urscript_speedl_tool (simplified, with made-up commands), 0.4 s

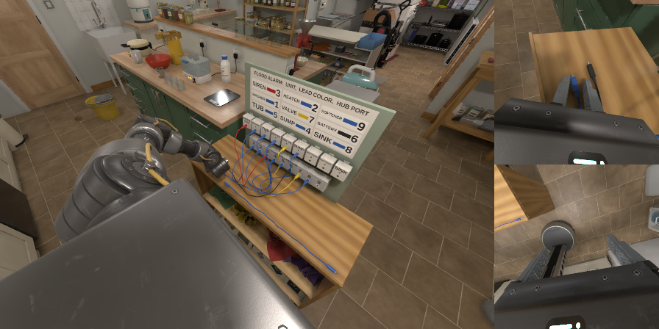R 510 303 -136, 0 100 0, 67 0 -74, 110. L -175 723 682, -27 64 72, 94 0 34, 26. Base. Head 48 47. Camera 745, 0 73 68, 100 0 0

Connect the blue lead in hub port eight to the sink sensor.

right: speedl(in_tool([0.000, 0.000, 0.000, 0.00, 0.00, 0.00]), a=5)
right: rq_move(0)
left: speedl(in_tool([-0.010, 0.001, 0.011, 0.00, 0.00, 0.00]), a=5)
left: rq_move(194)
set_base([0.000, 0.000, 0.000])
set_head([0.00, 0.00])
